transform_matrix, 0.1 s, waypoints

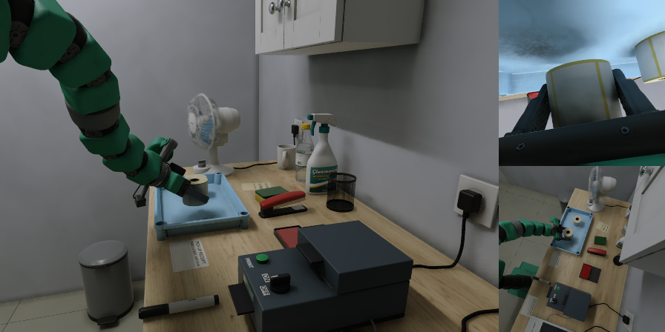R 485 531 65, 72 34 -61, -42 91 1, 72. Camera 402 -339 400, 26 93 -28, 96 -27 -1
matrix: -0.558 -0.420 0.716 0.485 -0.252 0.908 0.336 0.531 -0.791 0.007 -0.612 0.065; gripper: 0.072

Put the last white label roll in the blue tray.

matrix: -0.558 -0.419 0.717 0.485 -0.251 0.908 0.336 0.530 -0.791 0.007 -0.611 0.031; gripper: 0.062
